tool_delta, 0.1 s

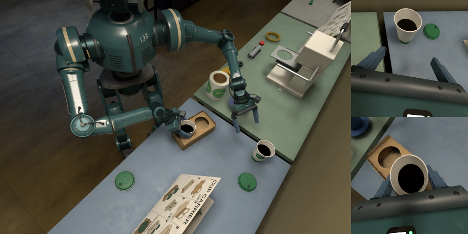R 115 891 522, 71 70 -1, -1 0 -100, 73. L 407 848 523, 34 69 -63, -88 -1 -48, 110. Base. Camera 1769, 5 83 55, 100 -6 0

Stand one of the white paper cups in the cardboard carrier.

R497500504500500500496 L500500500 B500500500
